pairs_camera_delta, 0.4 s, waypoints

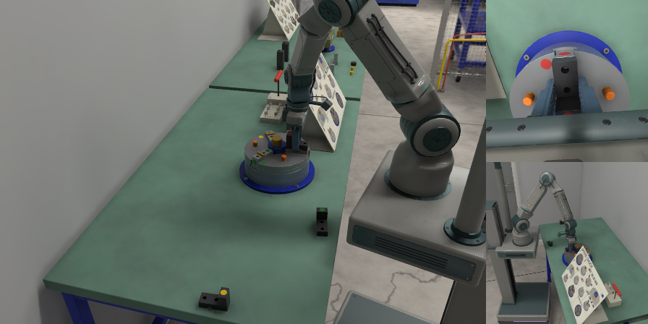R 169 -60 1390, 4 84 55, -27 53 -80, 30. Base. Camera 1679, -4 -84 -55

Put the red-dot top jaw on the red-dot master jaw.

position x=+0 y=+2 z=+1 rotation rx=+0.1 ry=-0.1 rz=+0.0 grip=-30
